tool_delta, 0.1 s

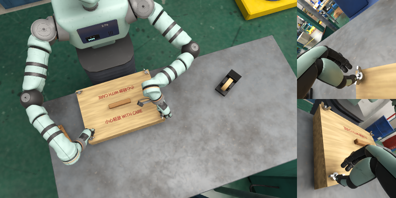R -285 1117 164, 0 100 0, 44 0 90, 19, tips 13 24 104, 18 55 105, 3 56 105. L 85 1117 285, 0 100 0, -77 0 64, 15, tips 13 -26 104, 18 -53 105, 4 -55 105. Base. Camera 2091, 1 95 31, 100 -1 0

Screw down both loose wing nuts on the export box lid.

R499500502500500500493t500498500i500502500m500500501 L500501502500500500506t499504501i500497501m500499500 B500500500
